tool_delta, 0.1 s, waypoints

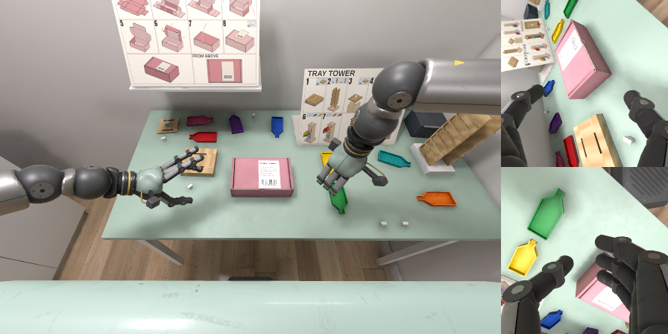R 241 521 302, 0 100 0, -77 0 -64, 25, tips 0 -22 145, 23 21 146, 0 20 147, -23 21 147. L -168 530 293, 80 53 26, -36 79 -50, 91, tips 0 55 145, 23 -102 129, 0 -53 147, -23 -103 129. Base. Head 0 56. Camera 1504, 0 83 56, 100 0 0

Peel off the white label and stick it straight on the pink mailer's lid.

done
